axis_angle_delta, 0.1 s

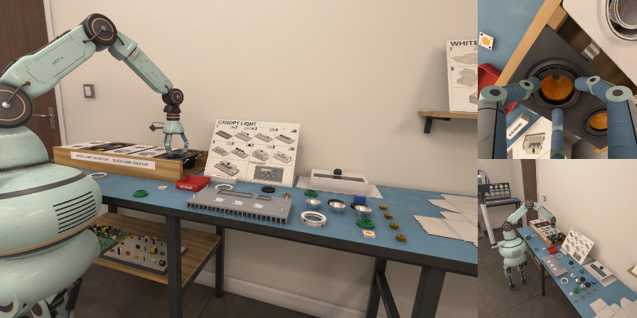R -243 -515 916, 0 1 -100, 14 -99 -1, 56, tips 0 -36 146, 31 18 146, -31 18 146. Base. Camera -854 478 1150, 28 -93 -22, -96 -29 3

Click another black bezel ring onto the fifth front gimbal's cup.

position: 0.0 0.0 -0.2; gripper: 4.1; thumb: 0.0 0.8 -0.2; index: -1.0 -0.7 -0.3; middle: 1.0 -0.6 -0.3
base: 0.0 0.0 0.0
